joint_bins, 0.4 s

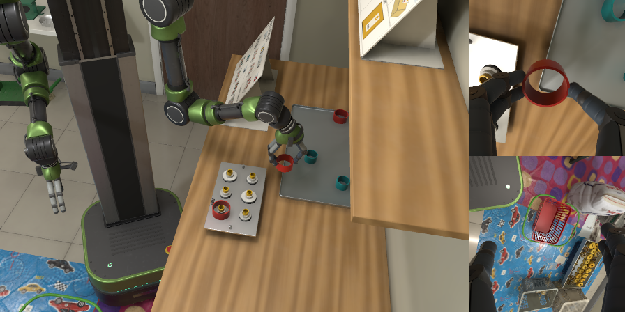R joints 0 -46 126 0 -100 0, 173 -220 784, 34 0 -94, 94 0 34, 126, tips 0 -75 146, 12 74 147, -12 74 147. L joints 43 -1 120 -19 -83 -155, 352 528 938, 0 1 -100, 31 95 1, 51, tips 0 34 145, 12 -34 146, -12 -34 147. Torso joints 658. Base. Camera 1271 18 2012, -66 23 -72, 31 95 3

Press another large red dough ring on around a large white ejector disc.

128 128 128 128 128 128 255 128 128 128 128 128 128 128 128 128 77 114 141 120 126 141 73 128 128 128 128 128 128 128 128 128 128 128 128 128
